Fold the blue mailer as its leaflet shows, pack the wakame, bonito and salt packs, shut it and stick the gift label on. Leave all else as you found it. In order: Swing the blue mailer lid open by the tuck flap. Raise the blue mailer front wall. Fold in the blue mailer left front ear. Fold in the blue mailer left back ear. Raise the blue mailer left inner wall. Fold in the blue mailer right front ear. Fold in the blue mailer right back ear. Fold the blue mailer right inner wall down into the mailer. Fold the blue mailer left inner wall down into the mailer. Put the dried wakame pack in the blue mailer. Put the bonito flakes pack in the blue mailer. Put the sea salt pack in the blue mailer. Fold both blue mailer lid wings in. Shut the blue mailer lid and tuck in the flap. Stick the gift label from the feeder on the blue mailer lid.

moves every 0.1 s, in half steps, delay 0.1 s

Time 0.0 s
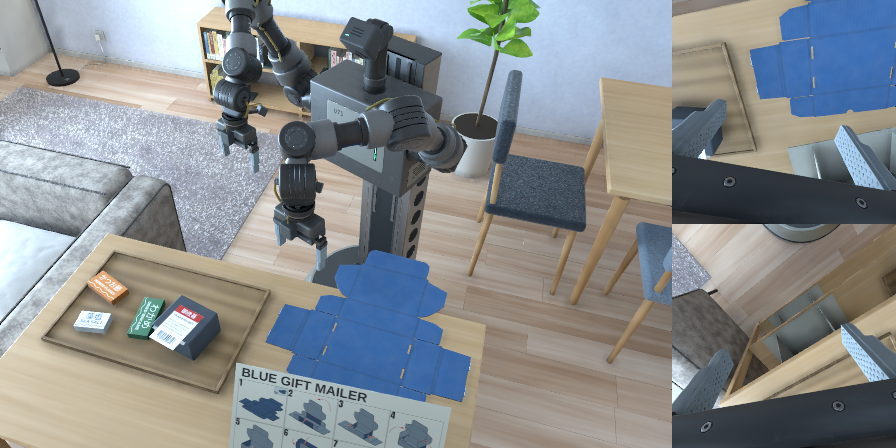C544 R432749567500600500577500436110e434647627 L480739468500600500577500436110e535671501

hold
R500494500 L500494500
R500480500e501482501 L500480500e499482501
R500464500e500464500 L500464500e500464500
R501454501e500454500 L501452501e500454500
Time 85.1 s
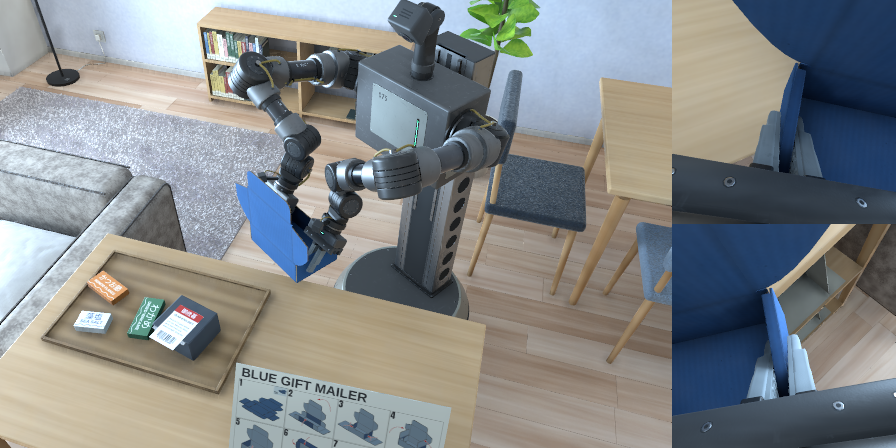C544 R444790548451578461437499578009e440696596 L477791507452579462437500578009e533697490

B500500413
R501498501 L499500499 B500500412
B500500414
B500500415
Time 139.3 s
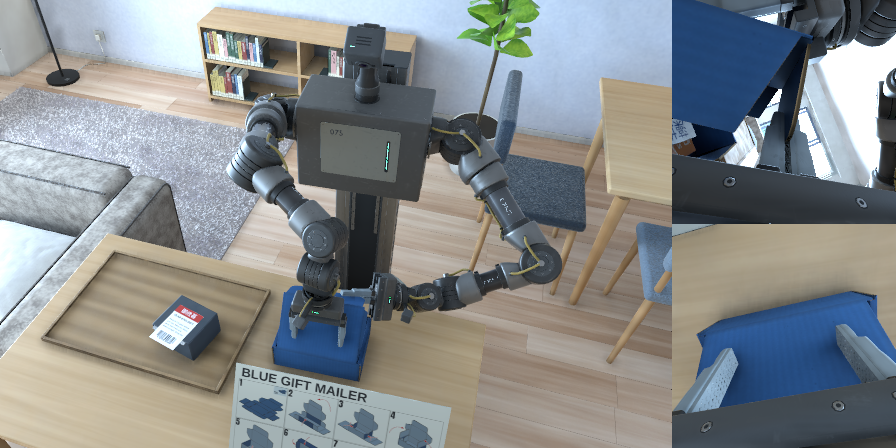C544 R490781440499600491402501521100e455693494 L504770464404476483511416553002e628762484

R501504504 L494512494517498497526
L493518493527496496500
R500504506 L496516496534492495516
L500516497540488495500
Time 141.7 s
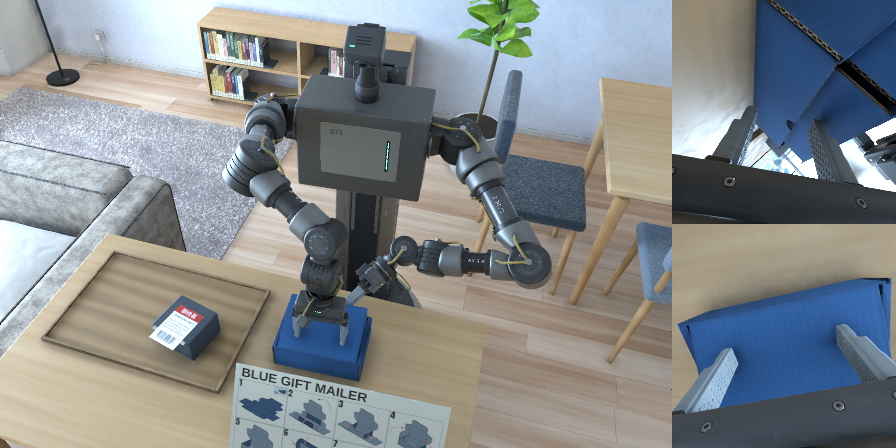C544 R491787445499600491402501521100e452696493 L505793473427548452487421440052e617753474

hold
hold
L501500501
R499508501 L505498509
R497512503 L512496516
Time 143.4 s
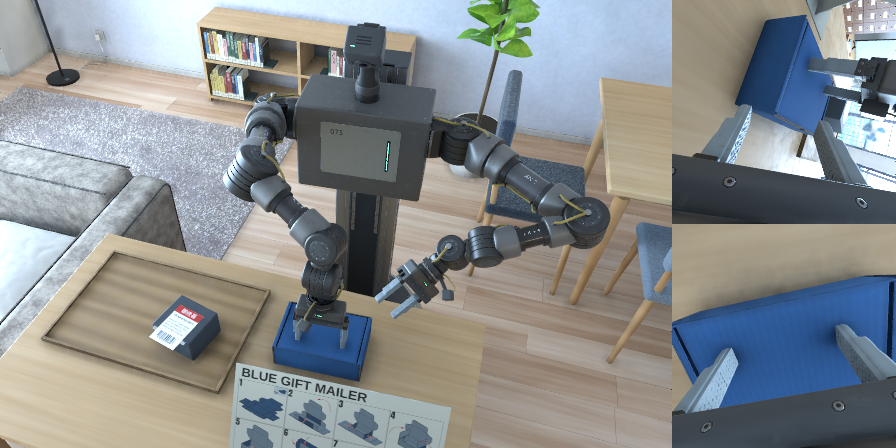C544 R491791445498600492402500521100e452699492 L532783463424554464439422510064e646727486

L521480455434562452503
L521480455434562452500
L519480457439560454500
L516484462448550461500
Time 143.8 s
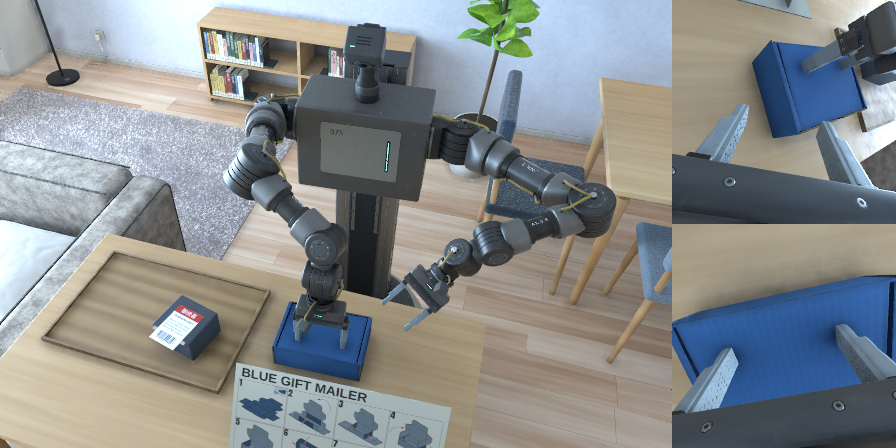C544 R491791445498600491402500521100e453698492 L536779454430564469437464568070e645716485

L512488472461538471500
L507494485479520484500
L503498494492506494500
hold
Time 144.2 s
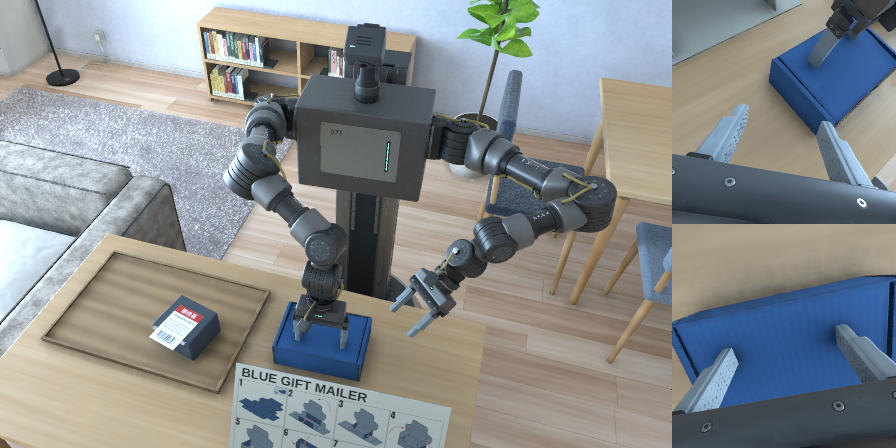C544 R491791445498600492402500521100e453698492 L539776448435569468455499590070e643711484

L500500500500500500500
hold
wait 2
R497498500e497496500 L497492500e499486499
R497484500e497482500 L497478500e499472499
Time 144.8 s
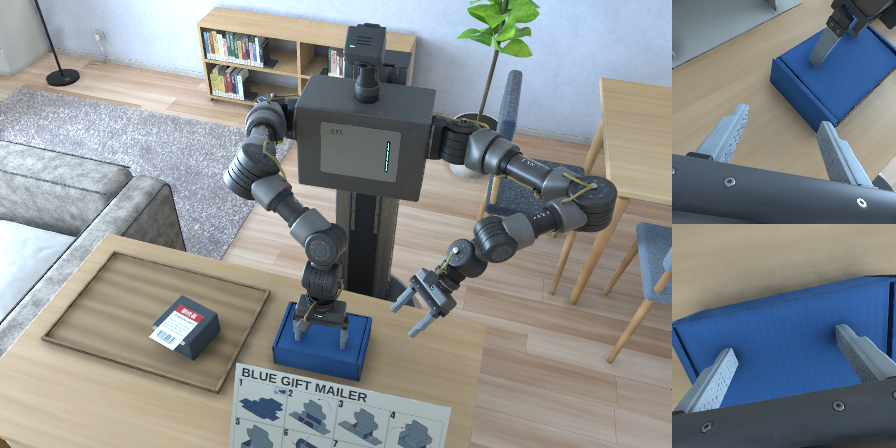C544 R491791445498600492402500521100e453698492 L539776448435569468456500590070e643711484

R497466500e497466500 L499462501e500462500
R500450500e499454501 L500452503e501456501
R500448500e499454501 L501450501e500454500
R500452500e500456500 L500454500e500456500
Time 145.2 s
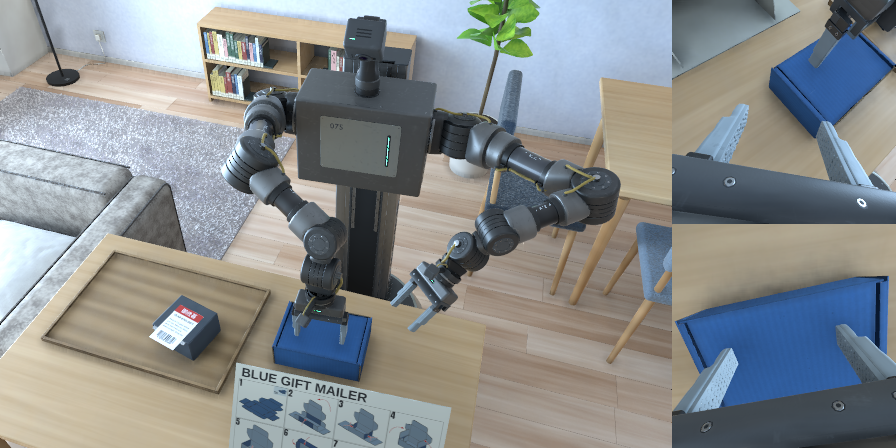C544 R491785445498600492402500521100e452691492 L539769448435569468456500590070e643704484

R499458499e500458500 L499458499e500458500
R500460500e500460500 L500462500e500460500
R500462500e500460500 L500462500e500460500
R499460501e500458500 L500458500e500458500
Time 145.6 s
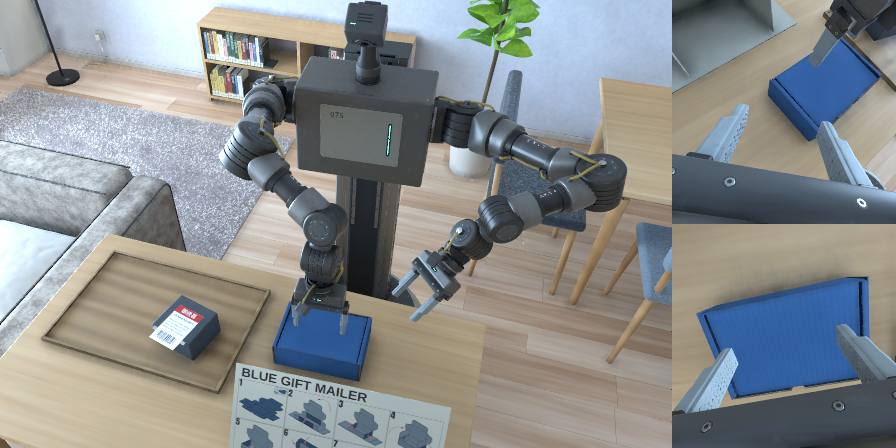C544 R491776445498600492402500521100e452682493 L539759448435569468456500590070e643695484

R499460501e500460500 L499460501e500460500
R500462500e500464500 L499464501e500464500
R500464500e500466500 L500464500e500464500
R500470500e501468499 L500470500e500468500
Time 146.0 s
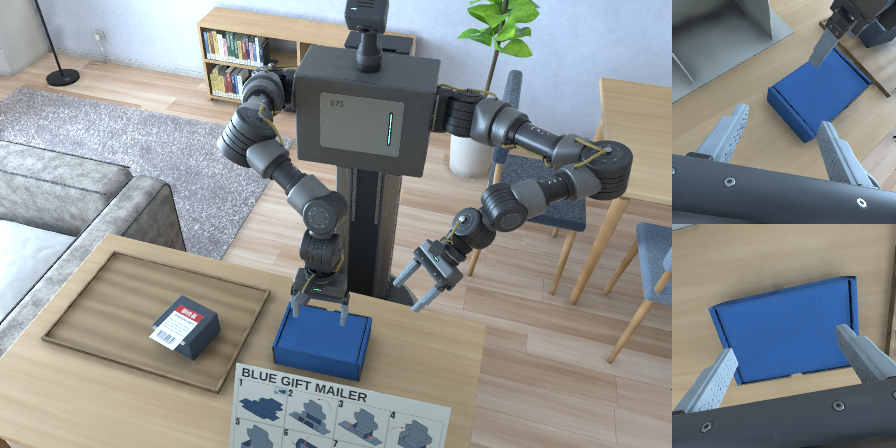C544 R491767445498600491402500521100e452674493 L539751448435569468456500590070e643686484

R500484500e500478497 L500484500e500478497
hold
L500500500
hold
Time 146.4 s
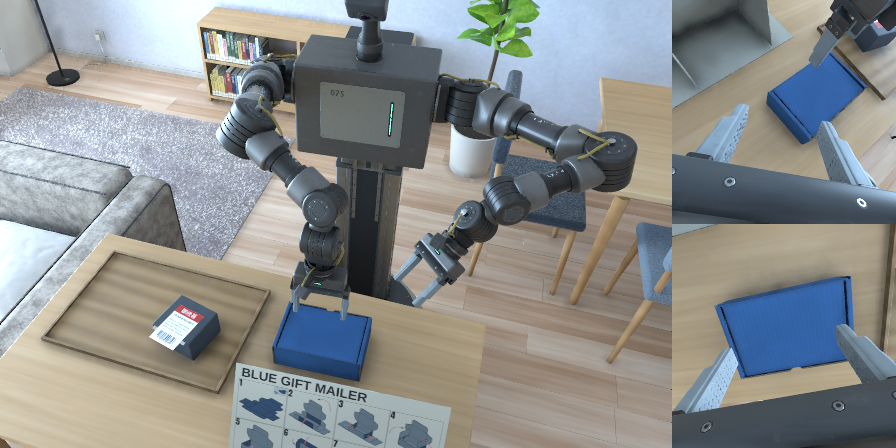C544 R491763445499600491402500521100e452669492 L539747448435569468456500590070e643681484

hold
hold
B500500506
B500500519
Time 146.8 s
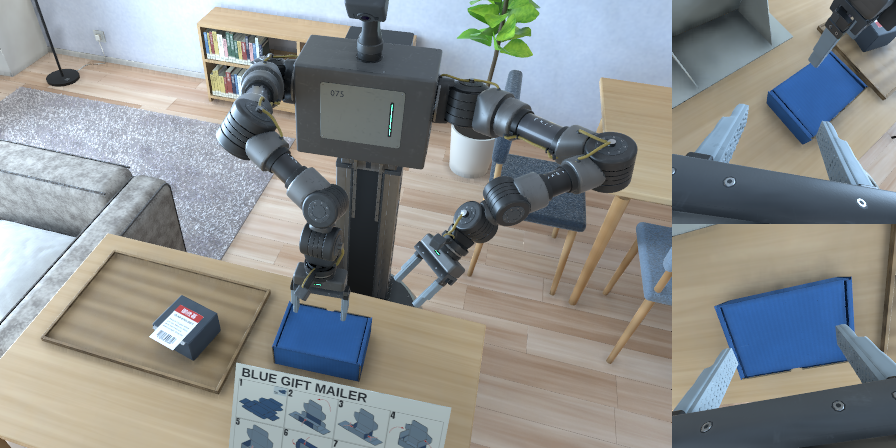C544 R491764445498600492402500521100e453670492 L539747448435569468456500590070e643682484

B500500535
R506498500 L506500500 B500500550
B500500561
L506498503 B500500569
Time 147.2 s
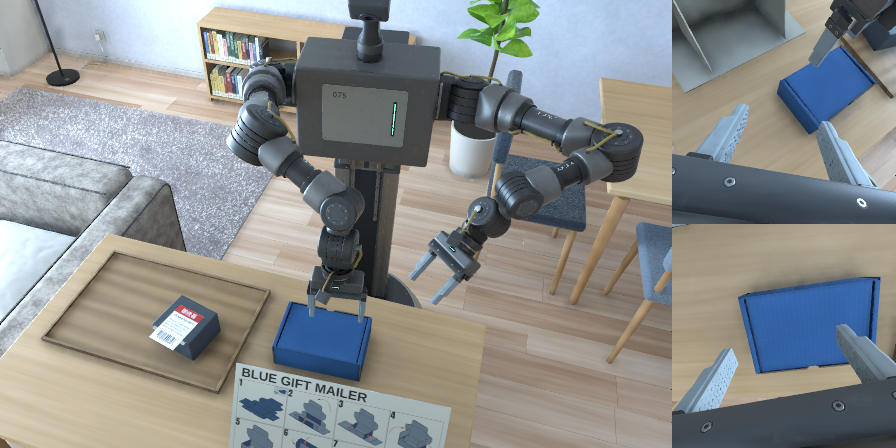C544 R504764443500600491401501512100e461670486 L552747450439570462448500585070e652682495

R501498501 B500500570
B500500566
B500500559
B500500549
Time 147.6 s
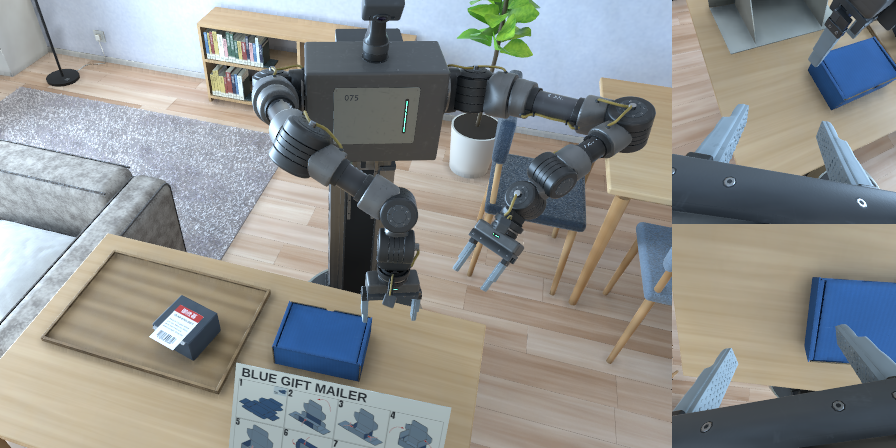C544 R534763442501600491400500492100e483669476 L579747459447569451432500573070e668682523

R497500500 L497500500 B500500532
L496500499 B500500515
R493500498 L493500496
hold
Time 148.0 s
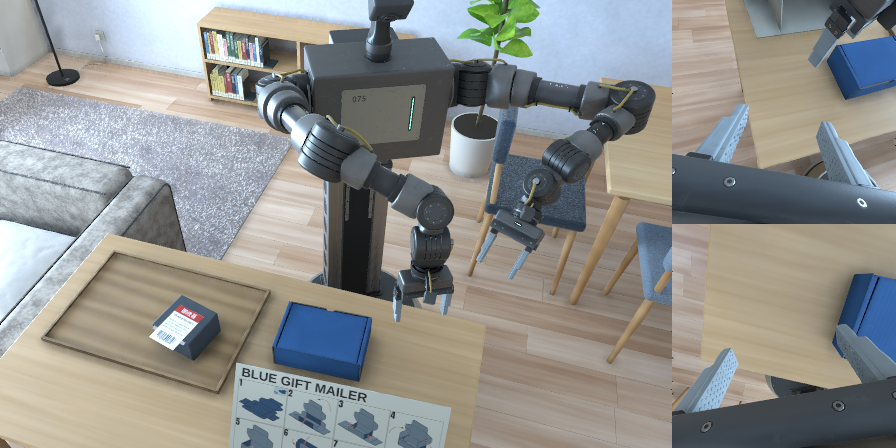C544 R549763444502600491402500481100e495669473 L592747466453569446425500566070e674682539

hold
hold
hold
R470498501500494500474
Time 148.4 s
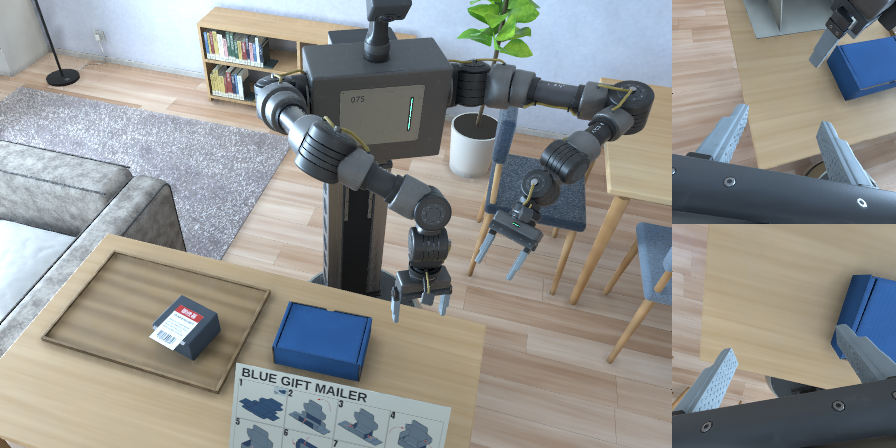C544 R548763444502600492402500482100e494669472 L591747465453569446425500566070e673682538

R436498500503488500460
R410498498504484499460
R397498499504480499460
R388498499504478501467
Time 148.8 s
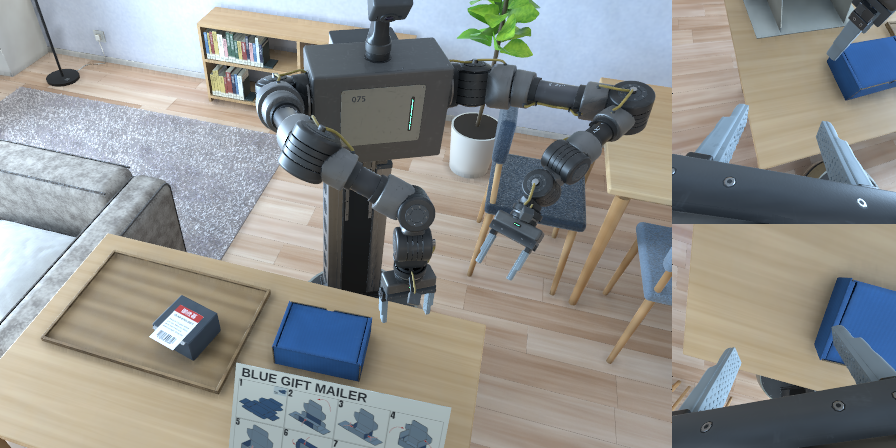C544 R537763444503600493403501474086e483667470 L592747465453569446425500566070e673682538

R384498501506478500500
R378500501506476500500e390482501
R370502500506474500500e385486508
R367506500506474500500e380506510
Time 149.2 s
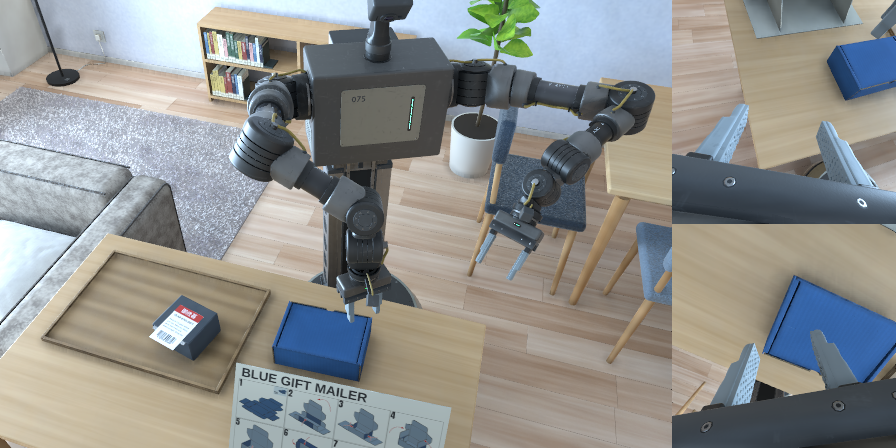C544 R513763444504600497409502459053e460664468 L592747465453569446425500566070e673682538

R367508500506474497500e377518516
R368508499506474497500e378524523
R368508499504474499500e389524529
R367510500504474499500e392530535
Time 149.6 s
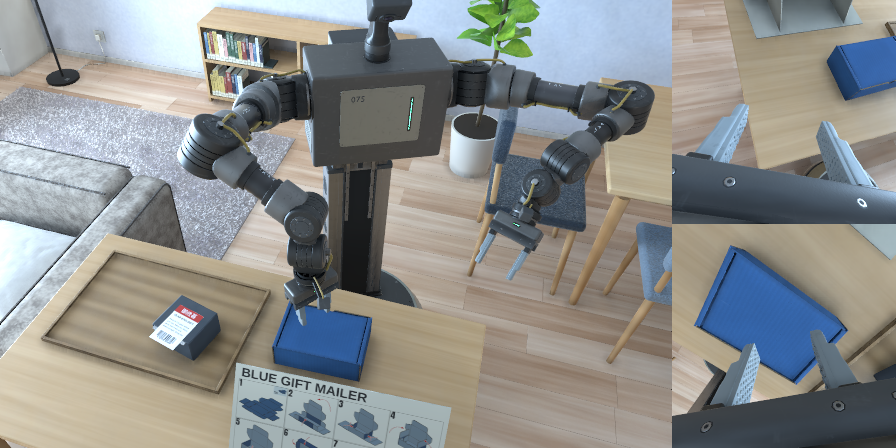C544 R485764444505600501419505442053e434666472 L591747465453569446425500566070e673682538

R366512502504474499500e406526538
R366514502506474497500e410530542
R368514499506474497500e421530542
R368516499504474499500e434520541
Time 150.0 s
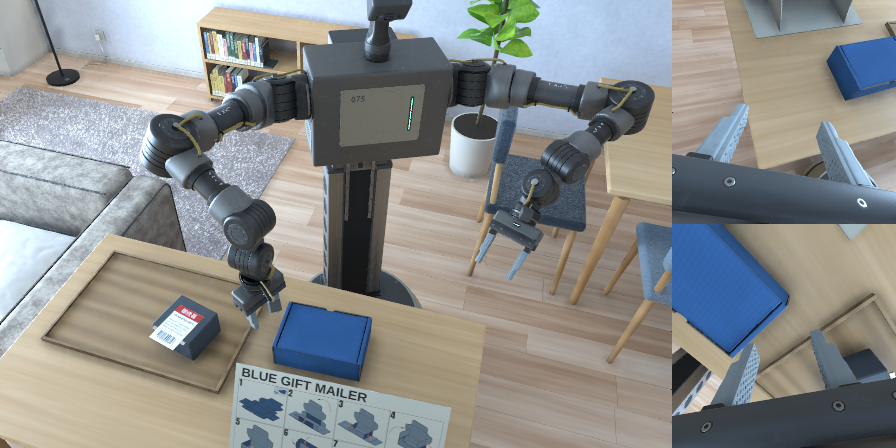C544 R457767444507600506431509428053e413672480 L591747465453569446425500566070e673682538

R370516500504474499500e446512539
R367518500503474497500e453520534
R367520500504474496500e463522528
R367524500504474496500e474520519
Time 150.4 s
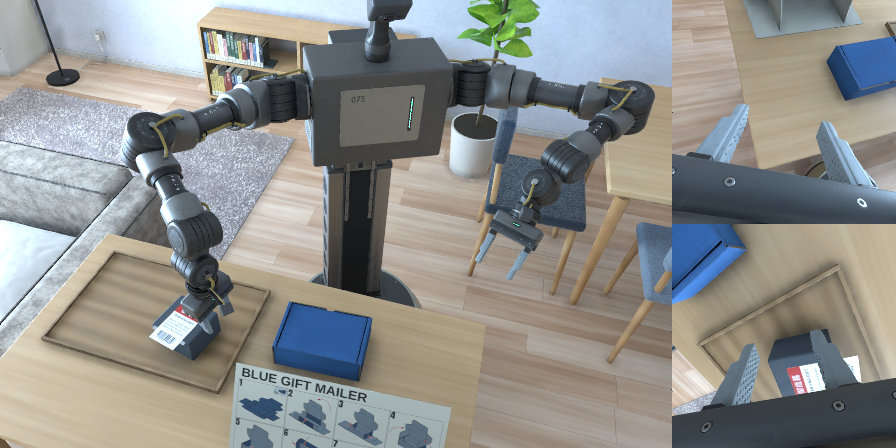C544 R429770444507599510446512416053e400676488 L592747465453569446425500566070e673682538

R371524499504476496500e487516510
R394520499503480497500e494522503
R424514499501484499500e497524497
R458506499500490500500
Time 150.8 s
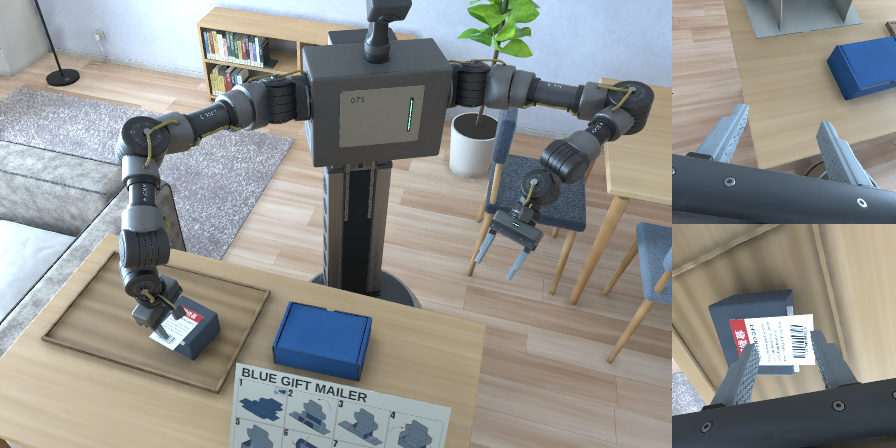C544 R403775444509599514462517409053e396681491 L591747465453569446425500566070e673682538

hold
R500502500
hold
hold
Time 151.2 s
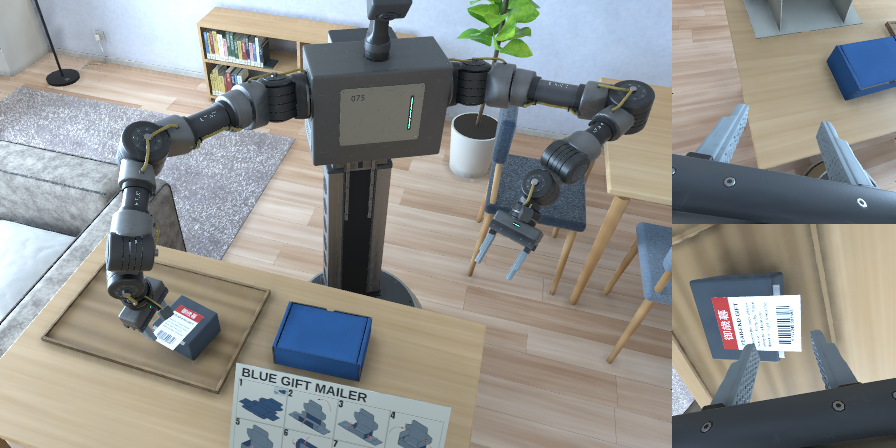C544 R397776444509598515466517408053e396683490 L591747465453569446425500566070e673681538

hold
R497518497509508497494
R497536494516516496500
R500546494518518496500
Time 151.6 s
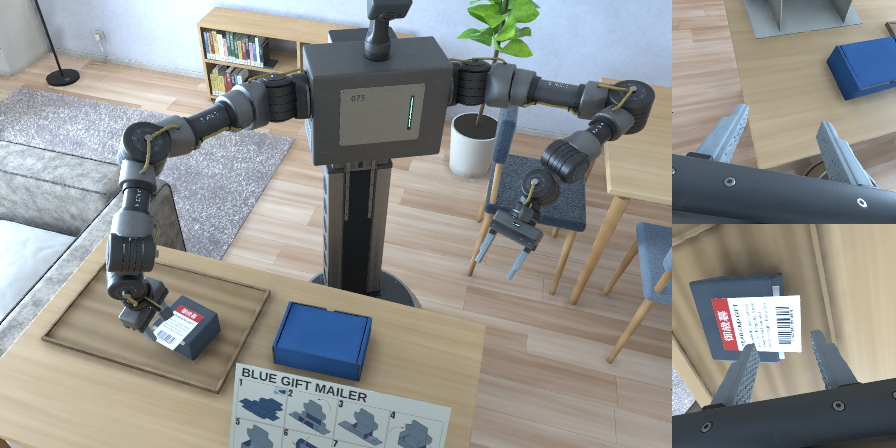C544 R397777444510598517464519409053e398684488 L591747465453569446425500566070e673681538

R501546499517516495500
R505538509513512496500
R510530519509506497500
R508520520504502499500
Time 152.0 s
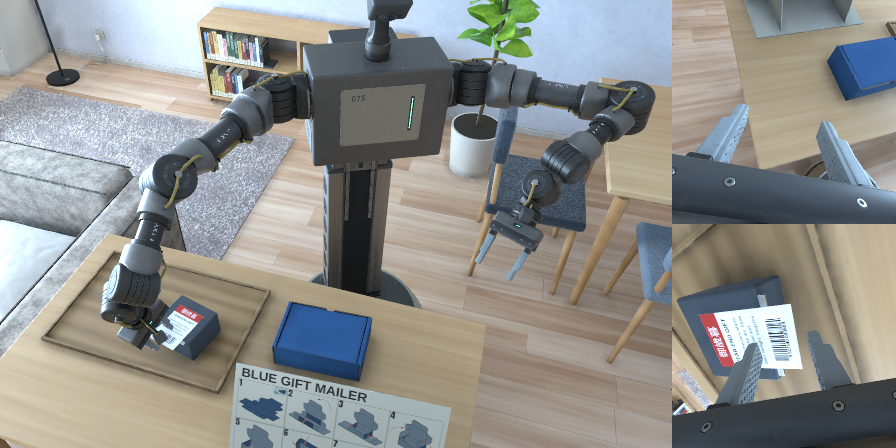C544 R397787444516595527455531417047e410695479 L592747465453569446425500566070e673681538

R507514516504502499500
hold
hold
R501486499
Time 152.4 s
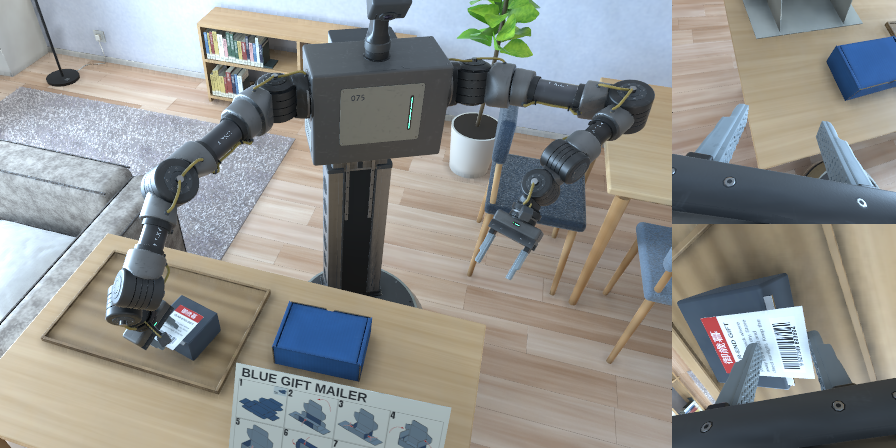C544 R399790447517594530454534418047e410697479 L591747465453569446425500566070e673681538

R501472501
R501470507
R505476511
R505486509
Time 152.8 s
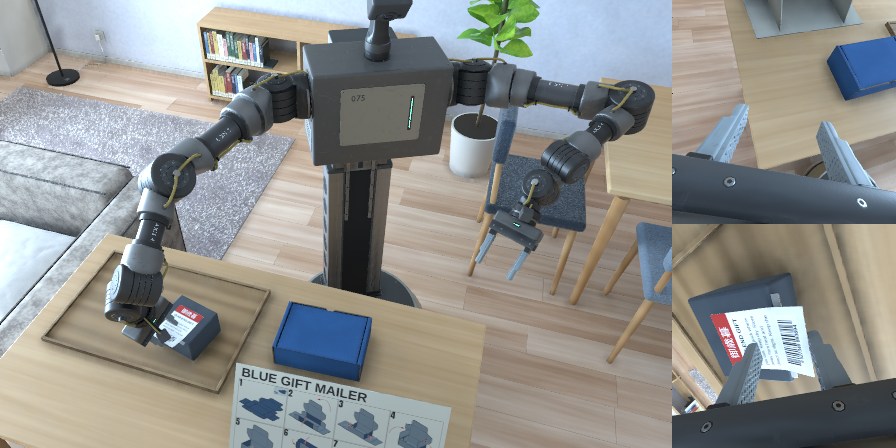C544 R399786447517594530454534418047e409694480 L591747465453569446425500566070e673681538

hold
R500500500500500500500
R500500500500500500465
hold
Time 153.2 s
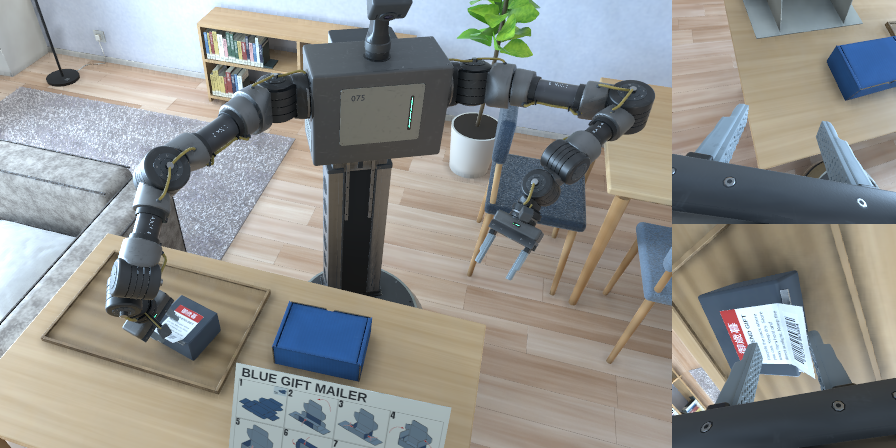C544 R400784448517594530454534418047e406692482 L591747465453569446425500566070e673681538

hold
hold
hold
hold
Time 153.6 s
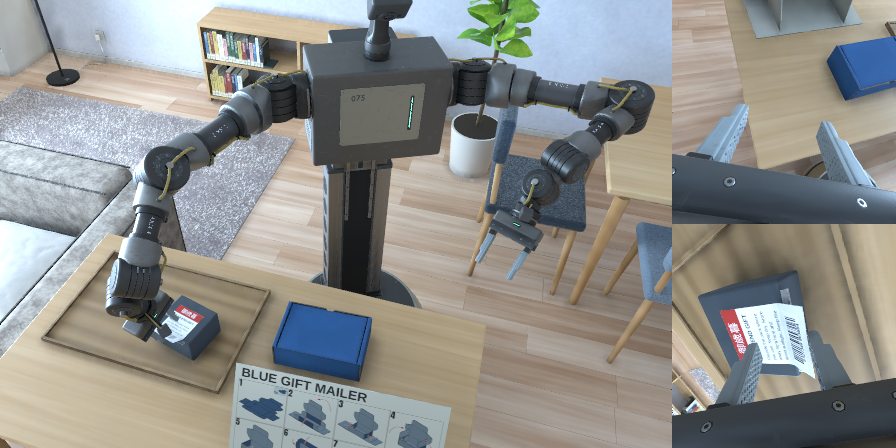C544 R400784448517594530454534418047e406692482 L591747465453569446425500566070e673681538

hold
hold
hold
hold
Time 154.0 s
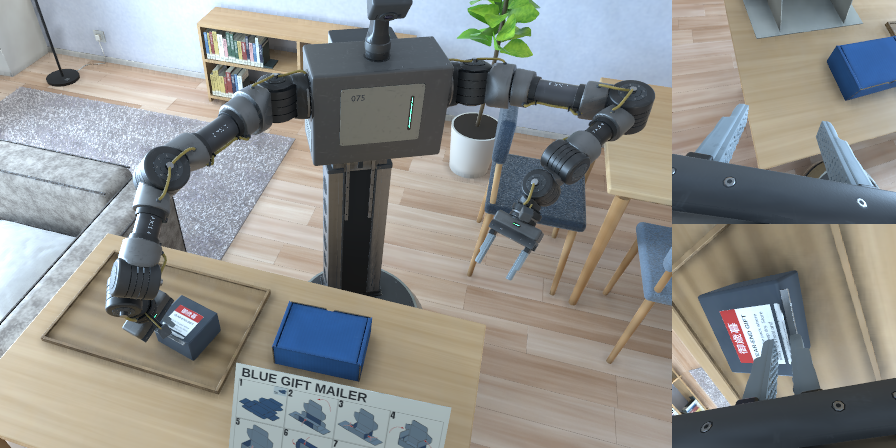C544 R400784448517594530454534418012e406692482 L591747465453569446425500566070e673681538

R500500500500500500488
hold
R500498500
R499488501494500503500
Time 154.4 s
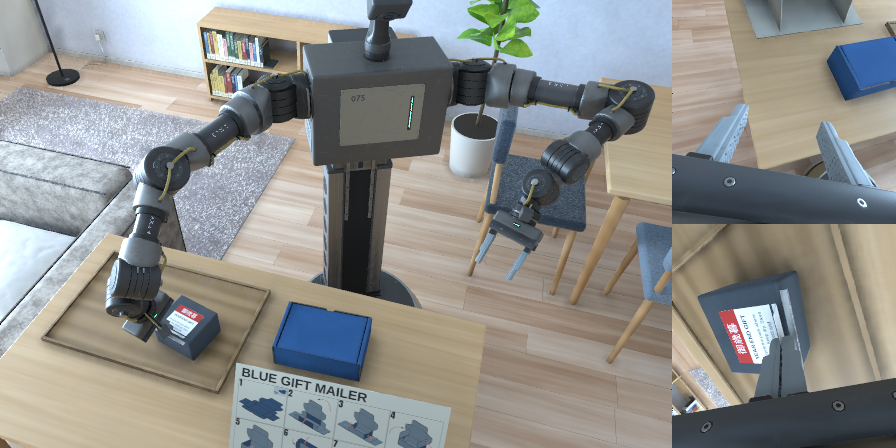C544 R400784448517594530454534418000e406692482 L591747465453569446425500566070e673681538

R499474501487500507500
R500456500480500511500
R501442501476500512500
R501428499473500515500
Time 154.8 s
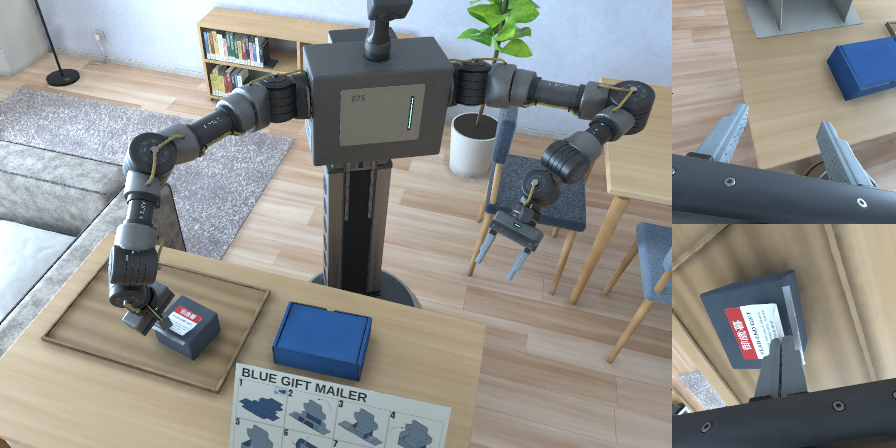C544 R400779448512597522452526416000e398686489 L591747465453569446425500566070e673681538

R500428500473500515500
R501438499479500512500
R500452500484500510500
R500474500
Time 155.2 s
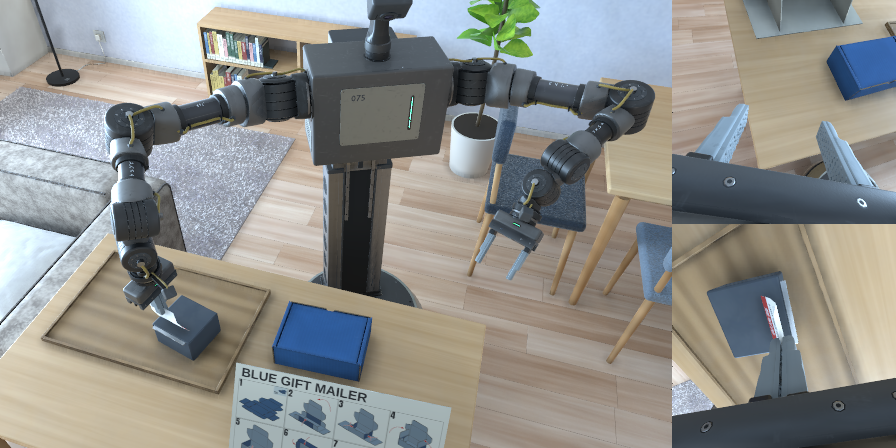C544 R400765448502600504451504413000e386679502 L591747465453569446425500566070e673681538

R500492500
R500500500500500500500
hold
hold
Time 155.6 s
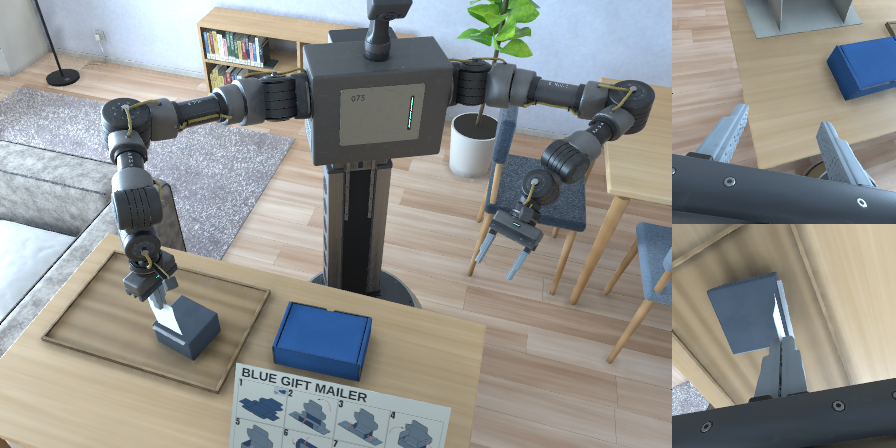C544 R400761448500600500451500413000e385678505 L591747465453569446425500566070e673681538

hold
hold
R540496484492514494500
R581490469482530487500
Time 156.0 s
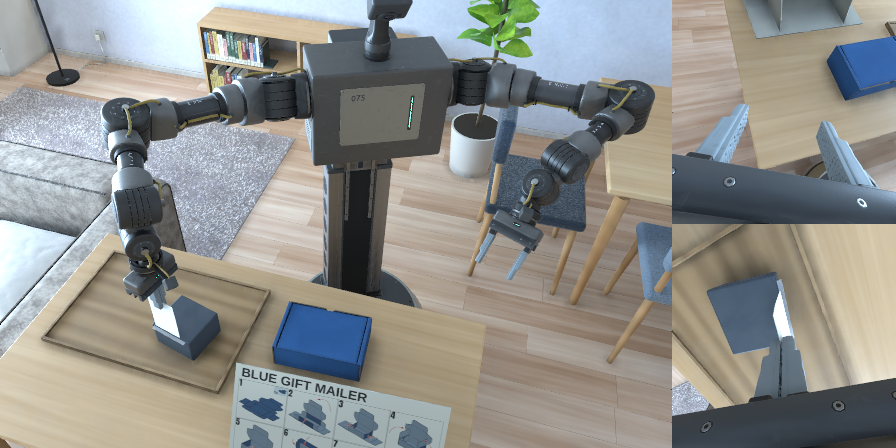C544 R400761448500600500451500413000e385678505 L591747465453569446425500566070e673681538

R613486458476542481500
R627484456472548480500
R637484454472550477500e515500480
R641486456475550474500e526496469
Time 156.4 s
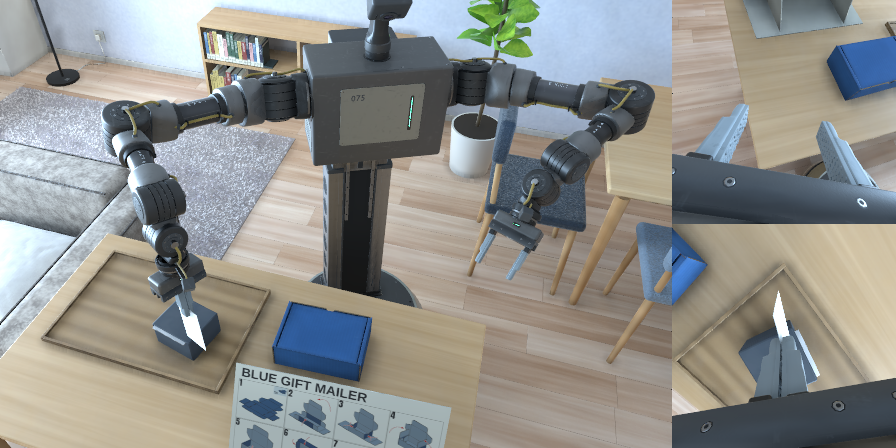C544 R421759440508598483429494430000e385679504 L591747465453569446425500566070e673681538

R638490462476546473500e530502462
R639494466478546471500e539506454
R641496473479544467500e548506449
R640498479482542467500e558510442
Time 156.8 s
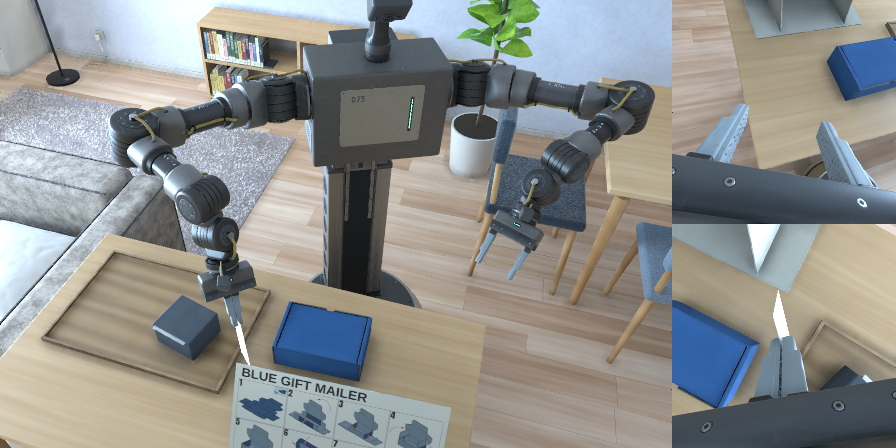C544 R450757432516591462408500460000e392679495 L591747465453569446425500566070e673682538

R642498486484540466500e569514436
R643502490484538466500
R643506496484536463500
R640504501485534462500
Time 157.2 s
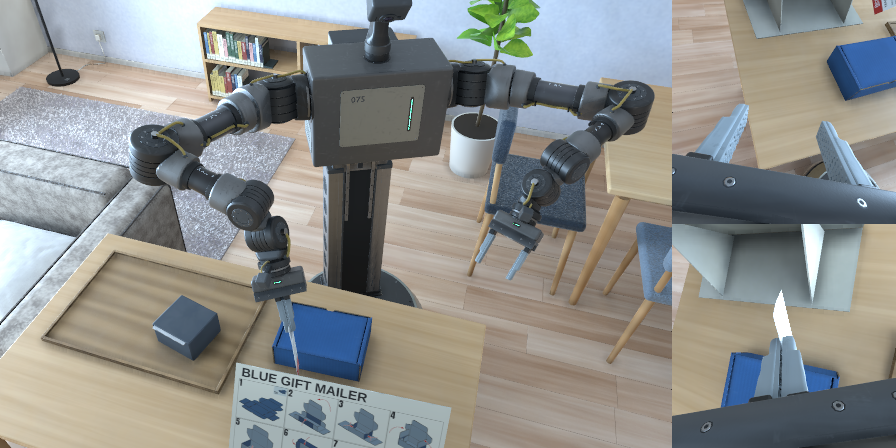C544 R480757428523580445403520488000e407682482 L591747465453569446425500566070e673682538

R638506508487534460500e610528441
R637510515488532459500e620532446
R635512522489530457500
R634514529490530455500
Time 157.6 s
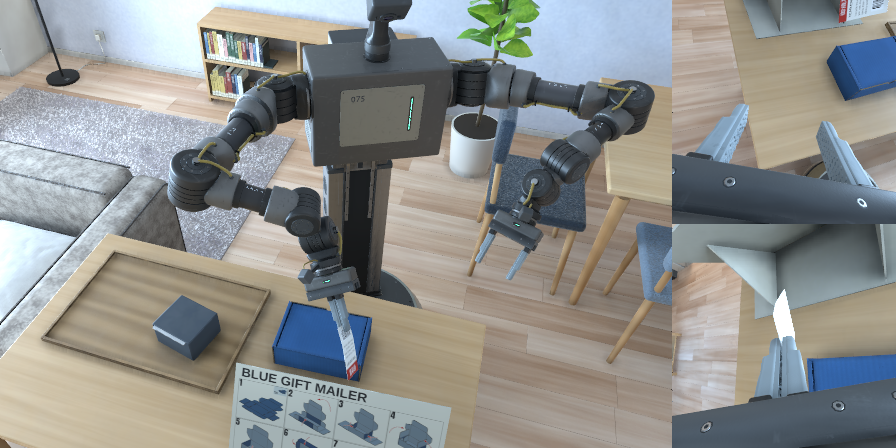C544 R509758429529567432412546508000e430688469 L591747465453569446425500566070e673682538

R634516538490530452500
R628522543490528452500
R622526549491524450500
R616532555491524447500
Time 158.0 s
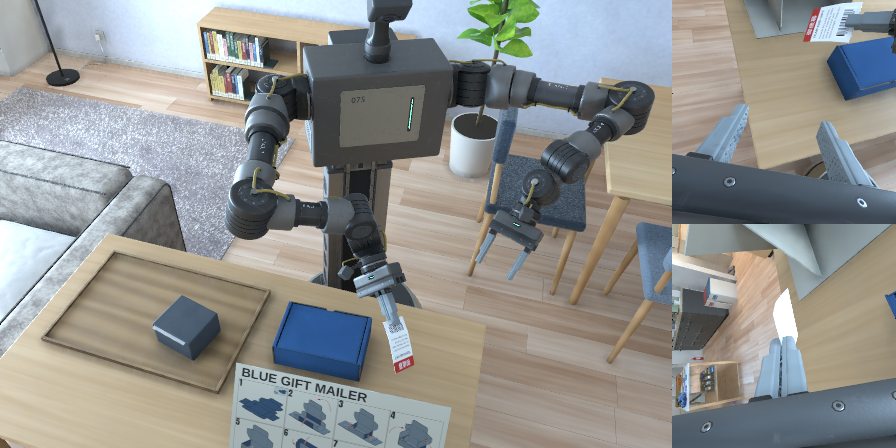C544 R537762437533551421436574520000e458703465 L592747465453569446425500566070e673682538

R612542561490522443500
R605546566491520442500
R584536555492516452500
R563530545495512463500
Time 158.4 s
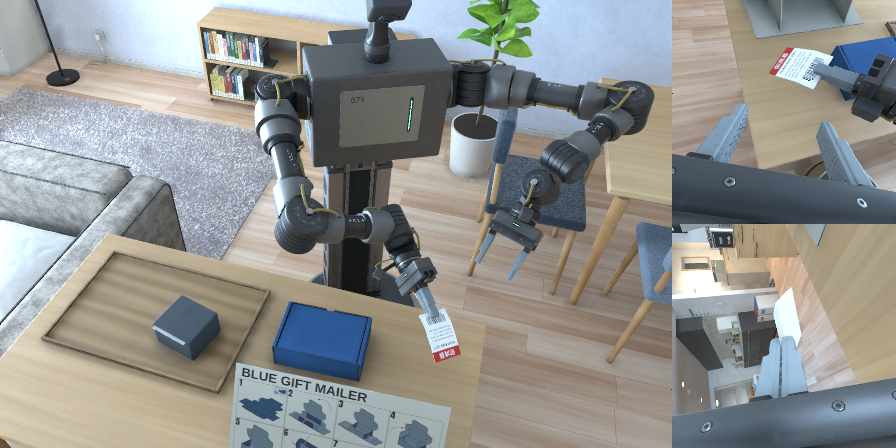C544 R561770449537531412473594523000e484717470 L591747465453569446425500566070e673682538

R531516523496506479500
hold
hold
hold
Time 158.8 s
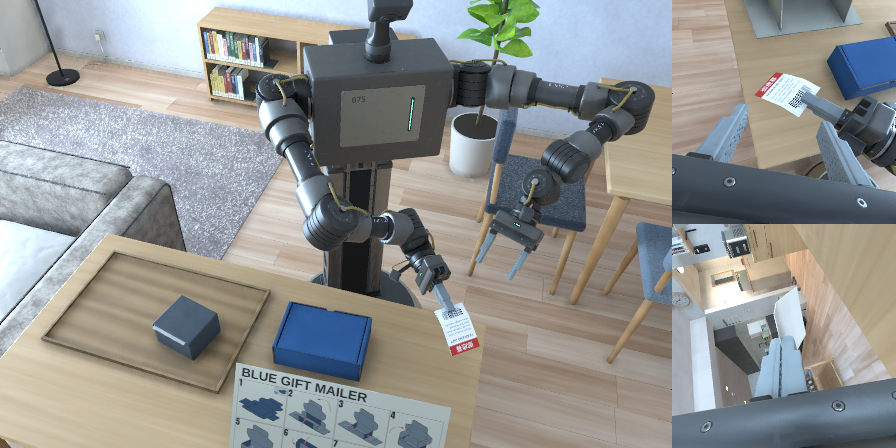C544 R570774455536522409492598521000e496720475 L592747465453569446425500566070e673682538

hold
B499500493
R500500500 B498500481
R496500499 B496500467
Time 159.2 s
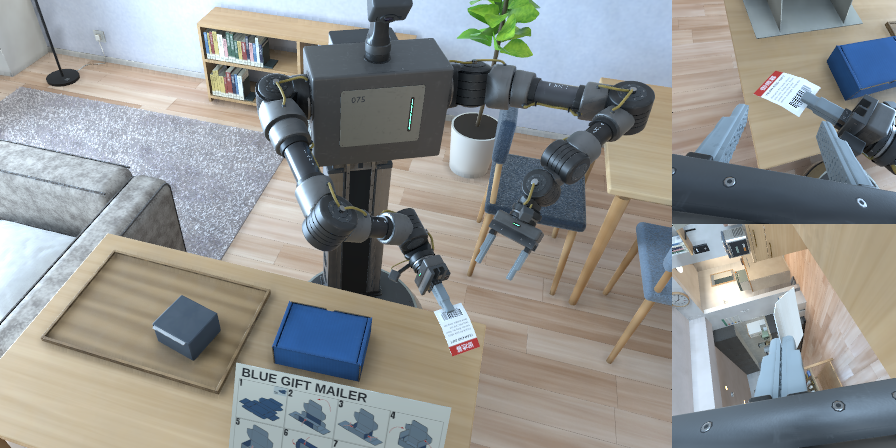C544 R569774455536522409492597521000e496720475 L591747465452569446425500566070e673682537

L493500498 B495500454
B494500443
R497500500 B493500434
L499498499 B491501427
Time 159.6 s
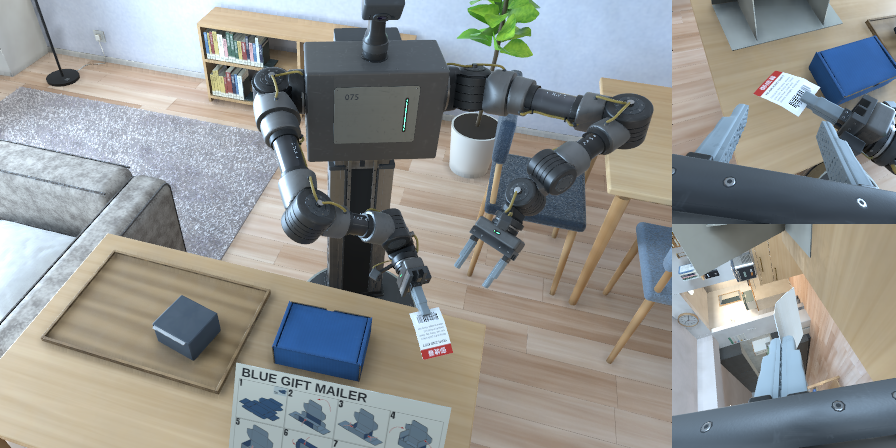C544 R551774452524522406494597522000e482720481 L575747459446569452434500575070e665682521

L497498500 B491501425
B491501423
B491501426
B492501428
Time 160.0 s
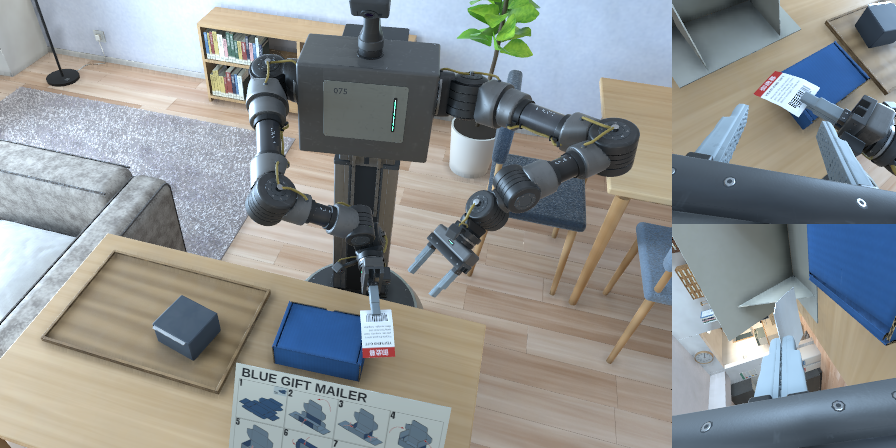C544 R521774452503522403499597522000e459720496 L545747454437569465452500588070e647682494

B493500435
B493500443
B494500455
L504500501 B496500468
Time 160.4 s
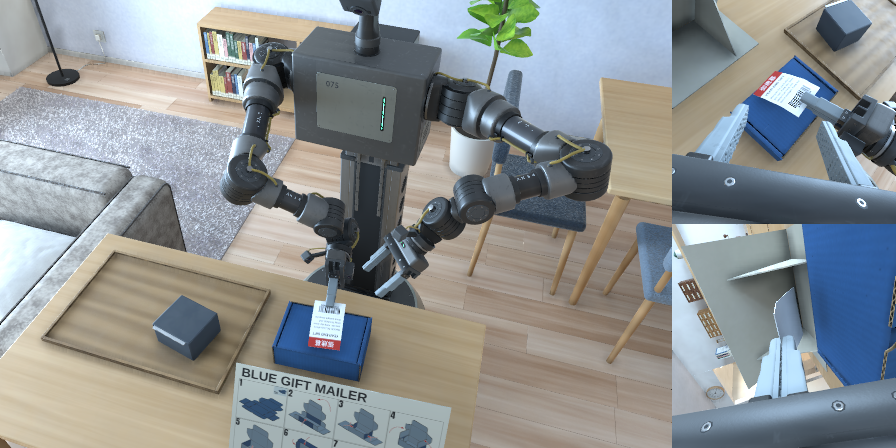C544 R494774459484523404504597522000e442720514 L518747456431570478470500595070e626682475

R503498500 B498500482
R504500499 L504500499
L504500499
hold
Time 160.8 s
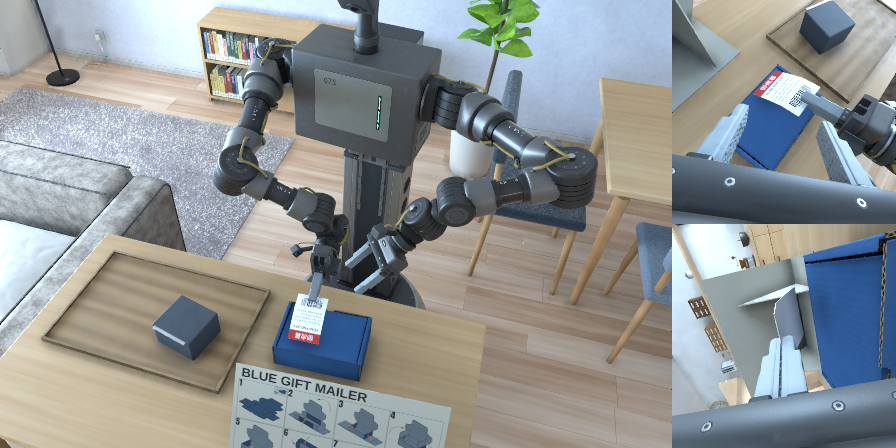C544 R486774462478522405505597522000e438720520 L510747458430569483476500597070e619682470

R500500500
hold
hold
hold
